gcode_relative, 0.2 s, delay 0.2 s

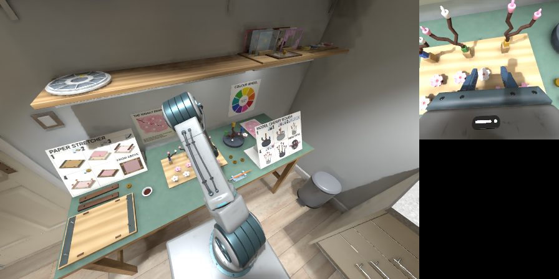R 571 -78 96, 66 -1 -75, -2 -100 0, 52. Camera -1 117 811, 66 -29 -69, -41 -91 0

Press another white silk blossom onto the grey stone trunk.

G91 G1 X2.2 Y1.7 Z-8.9 A0.0 B0.1 C0.4 S52.1
